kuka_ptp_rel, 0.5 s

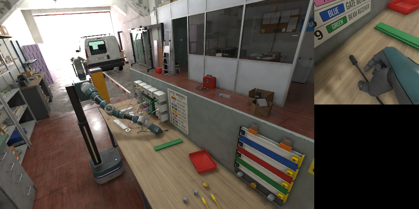R joints 29 53 -8 29 66 -26 33, 543 -717 875, 56 19 -81, 28 -96 -3, 15, tips 15 26 125, 15 67 126, 6 44 74, -10 40 66, -22 39 59. Torso joints 801. Base. Camera -18 -1815 1763, 41 80 -44, 86 -50 -11

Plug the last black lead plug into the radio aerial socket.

PTP_REL {A1 0.12, A2 -0.04, A3 -0.04, A4 -0.11, A5 -0.03, A6 -0.01, A7 -0.04}
GRIP(3.5)
SET_thumb({thumb_x 0.2, thumb_y 8.0, thumb_z 0.1})
SET_index({index_x 0.7, index_y -9.0, index_z 0.2})
